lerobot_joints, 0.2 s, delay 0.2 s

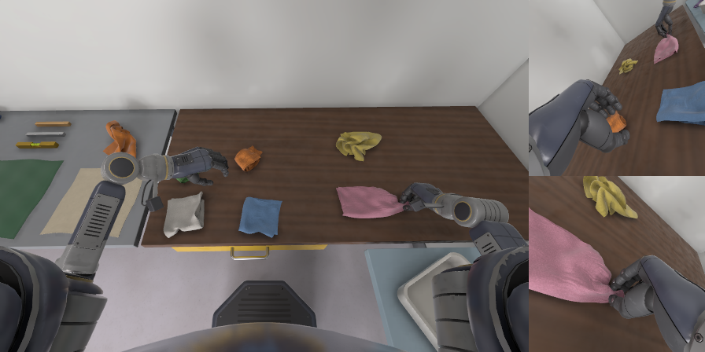R joints 107 56 -105 91 57 -41 -2, 399 -463 822, 0 0 -100, 100 -10 0, 1, tips 15 42 123, 22 57 126, 4 58 125, -13 57 122, -30 60 111. L joints 82 35 -85 105 83 -65 -54, 434 137 942, 18 -34 -92, -43 82 -39, 36, tips 15 -22 124, 21 -72 125, 4 -72 125, -12 -73 122, -28 -74 109. Torso joints 622. Base. Head 0 57. Camera 102 -1 1469, 54 0 -84, 0 -100 0
{"right_j1.pos": 106.8, "right_j2.pos": 56.3, "right_j3.pos": -105.2, "right_j4.pos": 91.3, "right_j5.pos": 56.6, "right_j6.pos": -41.3, "right_j7.pos": -2.5, "right_grip.pos": 1, "right_thumb_x.pos": 15.2, "right_thumb_y.pos": 42.0, "right_thumb_z.pos": 122.9, "right_index_x.pos": 21.9, "right_index_y.pos": 57.5, "right_index_z.pos": 125.8, "right_middle_x.pos": 4.1, "right_middle_y.pos": 58.2, "right_middle_z.pos": 125.2, "right_ring_x.pos": -12.8, "right_ring_y.pos": 57.4, "right_ring_z.pos": 122.2, "right_little_x.pos": -29.7, "right_little_y.pos": 60.4, "right_little_z.pos": 110.6, "left_j1.pos": 81.9, "left_j2.pos": 35.4, "left_j3.pos": -85.2, "left_j4.pos": 104.9, "left_j5.pos": 82.9, "left_j6.pos": -65.4, "left_j7.pos": -54.0, "left_grip.pos": 37, "left_thumb_x.pos": 14.5, "left_thumb_y.pos": -21.6, "left_thumb_z.pos": 124.2, "left_index_x.pos": 20.7, "left_index_y.pos": -72.3, "left_index_z.pos": 125.4, "left_middle_x.pos": 4.3, "left_middle_y.pos": -72.3, "left_middle_z.pos": 125.2, "left_ring_x.pos": -12.4, "left_ring_y.pos": -72.5, "left_ring_z.pos": 121.8, "left_little_x.pos": -27.9, "left_little_y.pos": -74.5, "left_little_z.pos": 109.2, "t1.pos": 621.8, "forward.pos": 0.0, "left.pos": 0.0, "turn_left.pos": 0.0, "pan.pos": -0.1, "tilt.pos": 57.4}

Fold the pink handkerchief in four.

{"right_j1.pos": 106.8, "right_j2.pos": 56.2, "right_j3.pos": -105.2, "right_j4.pos": 91.3, "right_j5.pos": 56.5, "right_j6.pos": -41.3, "right_j7.pos": -2.4, "right_grip.pos": 46, "right_thumb_x.pos": 15.4, "right_thumb_y.pos": 17.3, "right_thumb_z.pos": 124.3, "right_index_x.pos": 20.6, "right_index_y.pos": 76.5, "right_index_z.pos": 125.5, "right_middle_x.pos": 4.0, "right_middle_y.pos": 76.1, "right_middle_z.pos": 125.3, "right_ring_x.pos": -13.0, "right_ring_y.pos": 76.0, "right_ring_z.pos": 121.2, "right_little_x.pos": -28.3, "right_little_y.pos": 77.5, "right_little_z.pos": 109.4, "left_j1.pos": 81.9, "left_j2.pos": 35.4, "left_j3.pos": -85.2, "left_j4.pos": 104.9, "left_j5.pos": 82.9, "left_j6.pos": -65.4, "left_j7.pos": -54.0, "left_grip.pos": 37, "left_thumb_x.pos": 14.7, "left_thumb_y.pos": -21.6, "left_thumb_z.pos": 124.2, "left_index_x.pos": 20.6, "left_index_y.pos": -72.3, "left_index_z.pos": 125.4, "left_middle_x.pos": 4.3, "left_middle_y.pos": -72.3, "left_middle_z.pos": 125.2, "left_ring_x.pos": -12.4, "left_ring_y.pos": -72.6, "left_ring_z.pos": 121.8, "left_little_x.pos": -27.8, "left_little_y.pos": -74.7, "left_little_z.pos": 109.2, "t1.pos": 621.8, "forward.pos": 0.1, "left.pos": 0.1, "turn_left.pos": 0.0, "pan.pos": -0.1, "tilt.pos": 57.4}
